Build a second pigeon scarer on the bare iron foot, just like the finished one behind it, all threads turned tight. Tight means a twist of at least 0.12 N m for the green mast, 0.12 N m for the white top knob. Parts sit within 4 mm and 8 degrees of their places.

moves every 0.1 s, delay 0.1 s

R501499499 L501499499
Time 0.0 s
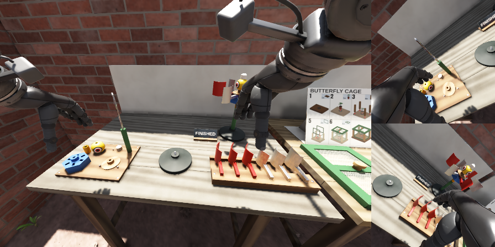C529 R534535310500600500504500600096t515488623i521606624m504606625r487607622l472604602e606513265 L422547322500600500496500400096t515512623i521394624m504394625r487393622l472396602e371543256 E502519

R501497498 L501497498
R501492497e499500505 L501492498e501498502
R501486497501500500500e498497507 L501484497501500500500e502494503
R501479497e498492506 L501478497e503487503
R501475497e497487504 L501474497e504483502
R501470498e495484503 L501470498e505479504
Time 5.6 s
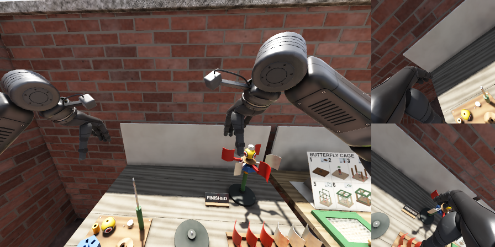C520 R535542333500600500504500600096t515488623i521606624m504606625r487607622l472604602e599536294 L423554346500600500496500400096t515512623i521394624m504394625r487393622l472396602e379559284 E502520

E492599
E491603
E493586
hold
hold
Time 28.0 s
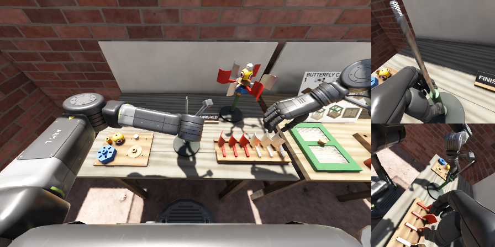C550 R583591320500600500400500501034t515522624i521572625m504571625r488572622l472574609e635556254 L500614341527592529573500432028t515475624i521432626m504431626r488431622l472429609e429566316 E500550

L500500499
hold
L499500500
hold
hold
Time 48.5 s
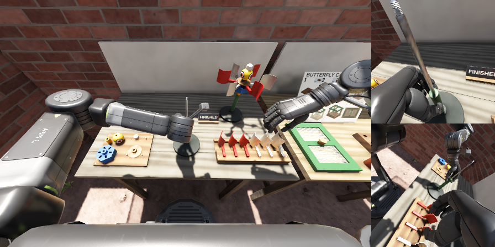C550 R584591320500600500400500501034t515522624i521572625m504571625r488572622l472574609e635556254 L500615340532591525563500422028t516475624i521432625m504432625r487431622l472429609e423563315 E500550

hold
hold
hold
L499500500500501500500t499497500i500502500m500502500r500503500l500503500
L499500500500502500500t499495500i500504500m500504500r500505500l500505500
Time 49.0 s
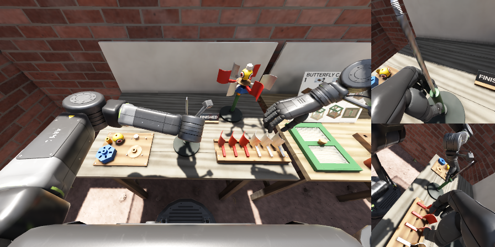C550 R583591320500600500400500501034t515522624i521572625m504571625r488572622l472574609e635556254 L500615340527592529574499432028t516475624i521432625m504432625r487431622l472429609e429565316 E500550

L499499500500503500500i500504500m500504500r500505500l500505500
L499499499500504500500t500495500i500504500m500504500r500505500l500505500
L499499499500506500500t500496500i500504500m500504500r500505500l500505500
L498499499501509500500t500501500i500502500m500504500r500505500l500505500
L498499500501515500500i499500500m500504501r500505500l500504500
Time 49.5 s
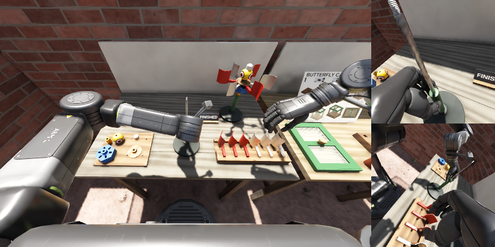C550 R584591320500600500400500501034t515522624i521572625m504571625r488572622l472574609e635556254 L500615340529592527570500429018t515470625i521436626m504437625r487439622l472437609e427564316 E500550

L497499501500523500500m500502501r500503500e472489494
L497499502499539499500t501492498i500505499m500500499
L497499503499553499500t501486497i500508498m501501498e441480479
L497499503500560499500t501488497i500507498
L498499503500558500500t501488497i499507498m500502499e457475479
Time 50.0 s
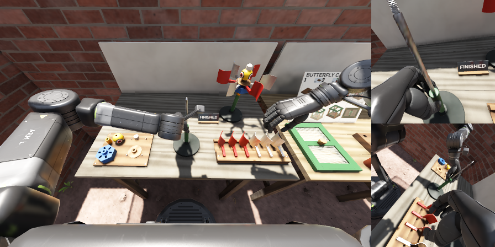C550 R583591320500600500400500501034t515522624i521572625m504571625r488572622l472574609e635556254 L500616341538592511529499404016t515469624i521437626m504439625r487443622l472441609e411559311 E500550

L499499503500549499500t500487496i499509497m500503499
Re500500500 L500499503500538499500t500486496i499510497m500504499e491471494
L500499502500529499500t500485495i500511496m501505498
L500499501500525500500
L500499501500524500500t501484495
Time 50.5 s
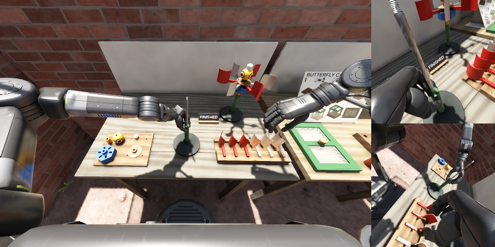C550 R584591320500600500400500501034t515522624i521572625m504571625r488572622l472574609e636556254 L500615341536592482457499410015t515468624i521437625m504439625r487443622l472441609e400547306 E500550

L500498502501524499500e505499503
L501498502501526499500e501522503
L501498501501527499500e498541501
L501498501500528499500e505549503
L501498500500528500500i499510497m500503499e511546504
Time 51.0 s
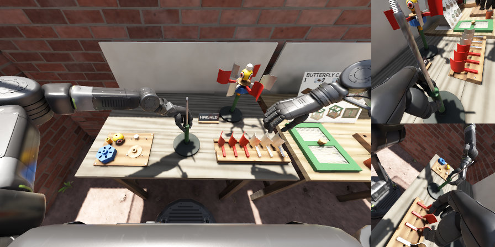C550 R584591320500600500400500501034t515522624i521572625m504571625r488572622l472574609e636556254 L500615341526592470426499433015t516468624i522437625m504439625r487443622l472441609e402550307 E500550

L502498501500535500500e525542509
L503498500500547500500
L504499500500558499500
L505499499500564499500
L504498498500561499500e582493520
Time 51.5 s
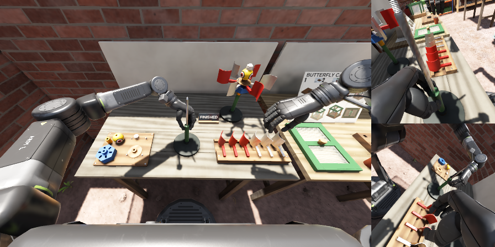C550 R584591320500600500400500501034t515522624i521572625m504571625r488572622l472574609e636556254 L501616342503592460400499491015t516468624i522437625m504439625r487443622l472441609e416567312 E500550

L503498497500551500500e573488513
L502497497500535501500
L500497497500518501500
hold
hold
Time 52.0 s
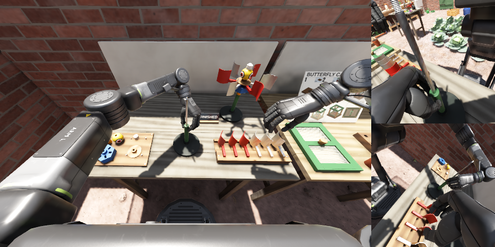C550 R583590320500600500400500501034t515522624i521572625m504571625r488572622l472574609e635556253 L501615341477592467418500557015t516468624i522437625m504440625r487443622l472441609e443565317 E500550

L499498498
hold
hold
L499498499500499500500t500491497i499506498m500502499
L499498499500498500500t500499500i500501500m500501500
L499498499500496500500t500501500i500499500m500499500r500499500l500499500
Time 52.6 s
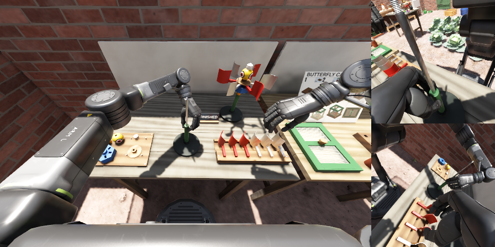C550 R583590320500600500400500501034t515522624i521572625m504571625r488572622l472574609e635556253 L501615341476592468419500558015t515468624i521437625m504439625r487443622l472441609e444564317 E500550

L499498499500494500500t500501500i500498500m500498500r500498500l500498500
L498499499500485500500t500501500i500498500m500497500r500497500l500497500
L496500500500474500500t500502500i500497500m500497500r500496500l500497500
L494500500500457500500t501505499i500496500m500495500r500491500l500491500e438503491
L493499500500445500500i500498500r500491500l500491500e425500484
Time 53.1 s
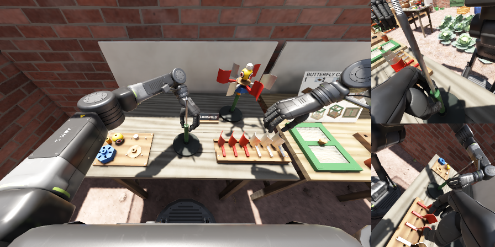C550 R583591320500600500400500501034t515522624i521572625m504571625r488572622l472574609e635556254 L501615341482592464409499542022t515472625i521434626m504436625r487440622l472438609e436566317 E500550

L493499498500440500500t500502500e422495477
L494498497500442499500e434489476
L496498497501449499500e451479480
L498498498501459499500m500499500e469473487
L499499498500467500500
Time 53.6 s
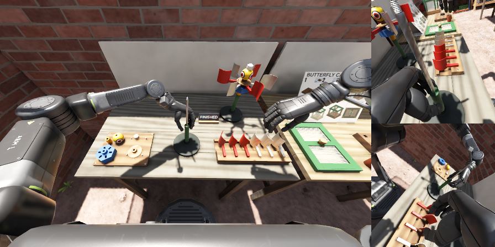C550 R584590320500600500400500501034t515522624i521572625m504571625r488572622l472574609e636556254 L500615341516592464409499458028t515475624i521432626m504432625r487431622l472429609e406562308 E500550

L498500498500470500500
L497499498500471499500e493471496
L497499497500471499500
L497498496499472499500
L499499497499471500500
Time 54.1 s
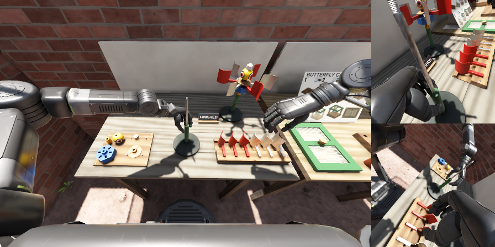C550 R584591320500600500400500501034t515522624i521572625m504571625r488572622l472574609e635556254 L500615341532592476440500420028t515475625i521432626m504431625r487431622l472429609e399549305 E500550

L499499498500471500500
L499499498500466500500
L499499497501455500500e519521511
L500499496501445500500
L501498496501438500500e557520526
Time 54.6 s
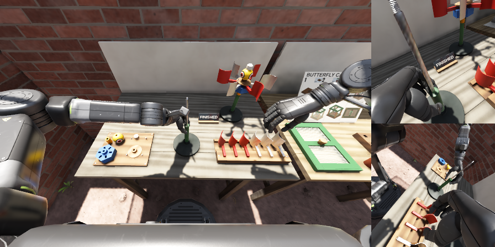C550 R584591320500600500400500501034t515522624i521572625m504571625r488572622l472574609e636556254 L500616340539592494489499401028t515475625i521432626m504431625r487431622l472429609e401557306 E500550

L502498495500438500500e567521525
L502498495500448500500e562516519
L501499496500462501500
L499500498500479501500
hold
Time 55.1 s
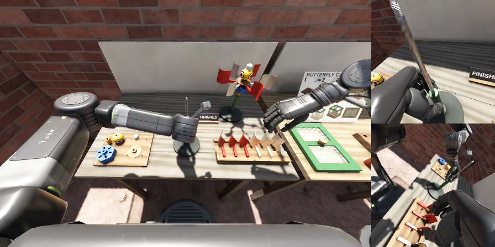C550 R584591320500600500400500501034t515522624i521572625m504571625r488572622l472574609e635556254 L500615340530591527568499427028t515475625i521432626m504431625r487431622l472429609e426565315 E500550

hold
hold
L499500499500501500500t500498500i500502500r500502500l501501500
L499500499500502500500t500494500i500506500m500504501r500505500l501505500
L498499499500503500500r500505500
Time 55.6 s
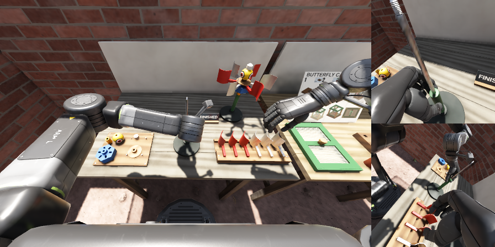C550 R583590320500600500400500501034t515522624i521572625m504571625r488572622l472574609e635556254 L500615340528592529573500432028t515474625i521432626m504431625r487432622l472429609e429566316 E500550

L498499499500504500500t500495500i500506500m500505500r500506500l500505500
L498499499500506500500t500498500i500501500m500506500r500506500l500505500
L499499499500508500500t500500499m500506500r500506500l500505500
L498499500500515500500m500506499l500505500
L498499501500524500500t500495499i499505499m500501499r500504500l500505500
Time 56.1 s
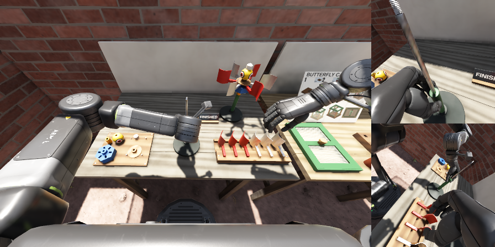C550 R584591320500600500400500501034t515522624i521572625m504571625r488572622l472574609e635556254 L500615340529592527568500427018t515470625i522436626m504439626r487441622l473437609e426565315 E500550

L497499502500540499500t501488498i499508498m500501499e452485486
L497499503500553499500t501485496i499509497
L497499503500559499500i500509497m501502499e441477475
L498500503500559500500t501485496i500510497m501503499
L500499503500550500500t500484495i499512496m501504498
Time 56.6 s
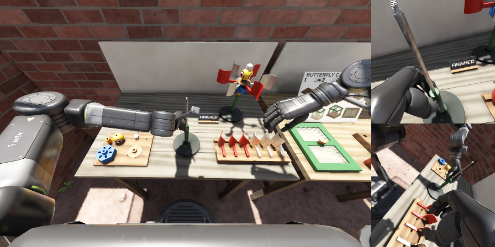C550 R584591320500600500400500501034t515522624i521572625m504571625r488572622l472574609e635556254 L500615341540592503511499401015t516468624i521437626m504439625r487445622l473442609e405559309 E500550

L500499502500539499500m500505498e491471495
L500499501500529499500
L500499501500526499500
L500499501500525500500
L500499502500526500500e507498504
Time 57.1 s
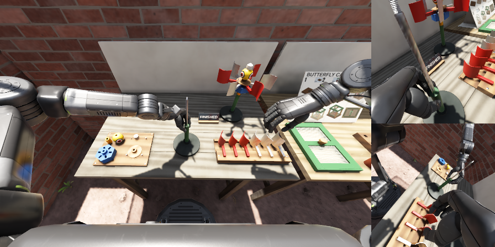C550 R584591320500600500400500501034t515522624i521572625m504571625r488572622l472574609e635556254 L500615341534592479450499413015t515467624i521437626m504439625r487445622l473442609e400547305 E500550

L501499502500526500500e501523502
L501499501500528499500e501541502
L501499501500528499500e506546503
L501499501500529499500e513541505
L501499500500536500500
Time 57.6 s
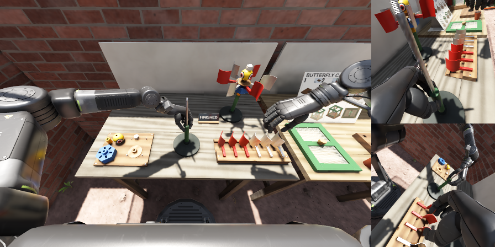C550 R584591320500600500400500501034t515522624i521572625m504571625r488572622l472574609e636556254 L500616341523592467419499441015t515468624i521437626m504440625r487445622l473442609e402556307 E500550

L502499500500546500500
L504499500500556500500
L504499499500562499500e578505523
L504499498500560499500e581497517
L503498498501549499500e570492511
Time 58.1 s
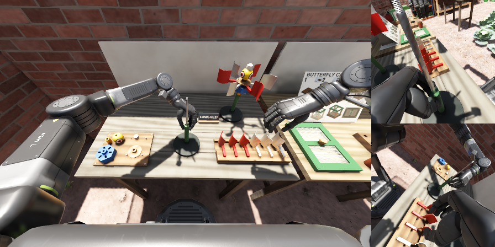C550 R584590320500600500400500501034t515522624i521572625m504571625r488572622l472574609e636556254 L501615342494591460401499512015t515468624i521437626m504440625r487445622l473442609e424566315 E500550

L501498497501534500500
L500498498
L499498498500507501500
hold
hold
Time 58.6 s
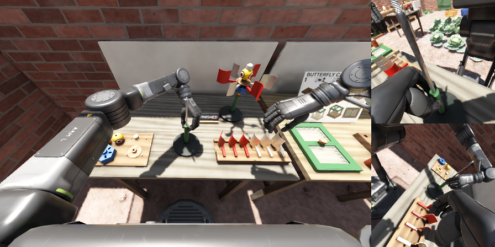C550 R583591320500600500400500501034t515522624i521572625m504571625r488572622l472574609e635556253 L501615341477591467419500558015t515468624i521437626m504440625r487445622l473442609e444564317 E500550

L499499499501499500500t500486496i500509498m501503499
L499499499501498500500t500495499i500504499m500501500
L499499499501496500500t500501500i500499500m500499500
L498499499500493500500t500501500r500498500l500498500
L498499499500485500500t500501500i500498500m500498500r500497500l500497500
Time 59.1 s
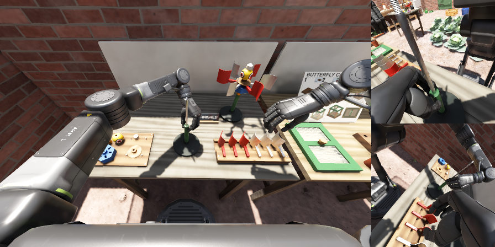C550 R583591320500600500400500501034t515522624i521572625m504571625r488572622l472574609e635556254 L501615341477592467418500557016t515469625i521437626m504439625r487445622l473442609e443564317 E500550

L497499500500474500500t500502500i500498500m500497500r500497500l500497500
L495500500500457500500t501505500i500495500m500494500r500494500l500494500e439504491
L493499500500444500500i500496500m500494500r500491500l500491500e424501484
L493499499500440500500r500490500l500491500e422495477
L494498498500442499500t500501500e434488476
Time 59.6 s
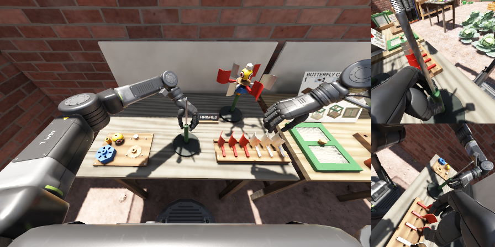C550 R583591320500600500400500501034t515522624i521572625m504571625r488572622l472574609e635556253 L500616341495592460401499510027t515474625i521432626m504433625r487438622l472435609e422566314 E500550

L496498497501450499500i500501500e451478480
L498498497500460499500e469473487
L499499498500468499500t500499500
L498499498500471500500
L497499498500472500500e493470496
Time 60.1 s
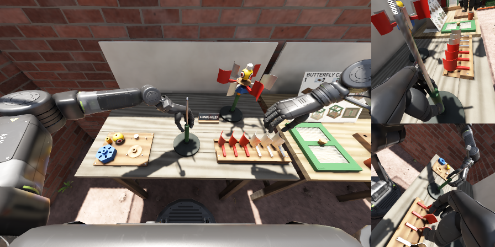C550 R584591320500600500400500501034t515522624i521572625m504571625r488572622l472574609e636556254 L501615341524592468420499439029t515475625i521432626m504431625r487431622l472430609e402556307 E500550

L497499497500472500500
L497499497500472499500
L498499497500471500500
L499498498500471500500
L499499498500468500500
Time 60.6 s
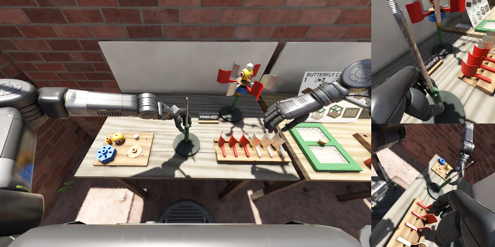C550 R584591320500600500400500501034t515522624i521572625m504571625r488572622l472574609e635556254 L500615341535592481454499411028t515475625i521432626m504431625r487431622l472430609e399550305 E500550

L499499497500458500500e515522509
L500499495500447499500e534520518
L501498495501438499500e553521525
L501499495501437500500e567521526
L502498495501446501500e564520520
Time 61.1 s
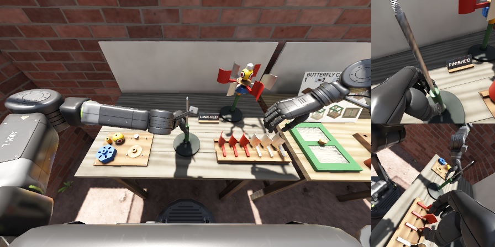C550 R584590320500600500400500501034t515522624i521572625m504571625r488572622l472574609e636556254 L500615340539592508523499403028t515475625i521432626m504431625r487431622l472430609e409559311 E500550

L501499496500459501500e552516512
L500500497500476501500e531510506
hold
L498500499500497500500
hold
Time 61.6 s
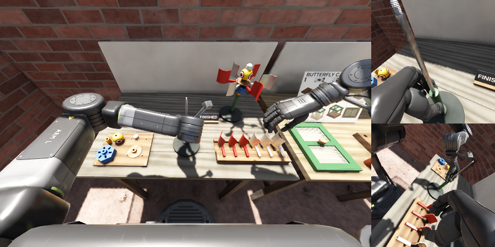C550 R583591320500600500400500501034t515522624i521572625m504571625r488572622l472574609e635556254 L500615340528592529573500432028t515475625i521432626m504431625r487431622l472430609e428566316 E500550

hold
hold
L500499499500501500500t500494500i500507500m500505500r500506500l500505500
L499499499500502500500
L498499500500504500500t500494500i500508500m500505500r500506500l500505500
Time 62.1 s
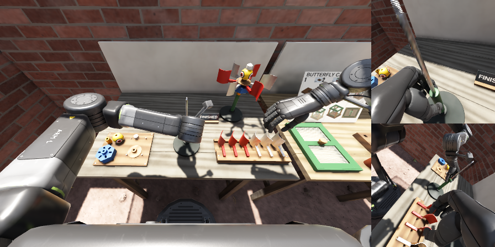C550 R584591320500600500400500501034t515522624i521572625m504571625r488572622l472574609e635556254 L500615340527592530573500432026t515473625i521433626m504432625r487432622l472430609e429566316 E500550

L498499500500504500500t500495500i500502499m500505500r500506500l500505500
L499499499500506500500t500499500m500505500r500506500l500505500
L499499499500508500500m500505500l500505500
L498499500500515500500t500494498i500506499m500501499r500505500l500505500
L498500501500524500500t500487496i499510498m501502498
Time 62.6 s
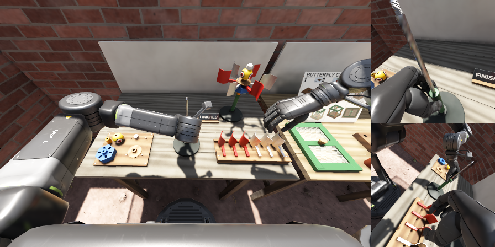C550 R584591320500600500400500501034t515522624i521572625m504571625r488572622l472574609e635556254 L500615340530592527568500426017t516470625i521436626m503439626r487442622l472439609e426565316 E500550

L497500502499540500500t500484495i499510497e454483487
L497500503499553500500i499510497m501503499
L497499504500559499500t501484495i499511497m500504499e441478475
L498500503500558499500t501482494i499511496e455477478
L499500503500549499500t501482494i499512496m500505498
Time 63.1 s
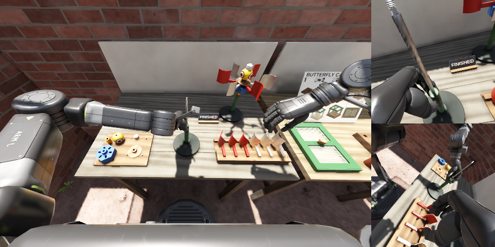C550 R584591320500600500400500501034t515522624i521572625m504571625r488572622l472574609e635556254 L500615341539592503510499400015t516468624i521438626m504439625r487445622l472443609e405558309 E500550

L499500502500537499500e491472495
L499499502500529499500
L499499501500525500500
L499500502500525500500
L499499502500524500500e505498503
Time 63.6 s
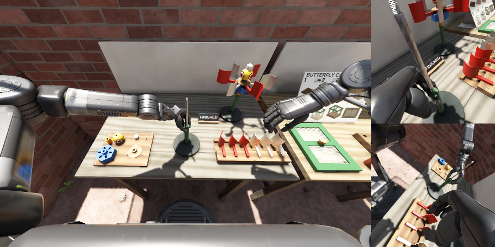C550 R584591320500600500400500501034t515522624i521572625m504571625r488572622l472574609e635556254 L500616341534592479450499413015t516468624i521438626m504439625r487445622l472443609e400546306 E500550

L500499502500526500500t500484495e502523503
L500499502500527500500t500482494e500541502
L500499502500529500500e504548502
L500499501500529500500
L501499502500535500500
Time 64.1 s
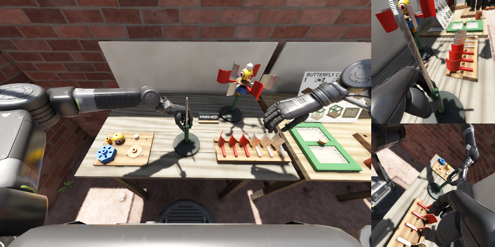C550 R584591320500600500400500501034t515522624i521572625m504571625r488572622l472574609e635556254 L500615341523592467419499441015t516468624i521438626m504439625r487445622l472443609e402555307 E500550

L502499502500545500500
L503499501500555500500
L504500501500562500500
L504499500499560500500
L503499499499551500500
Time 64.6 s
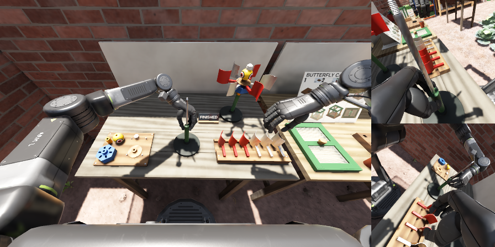C550 R584591320500600500400500501034t515522624i521572625m504571625r488572622l472574609e636556254 L501616342495592461400499510015t516468625i521438626m504439625r487445622l472443609e423566315 E500550

L501498498500537500500
L500498499500520500500
hold
hold
hold
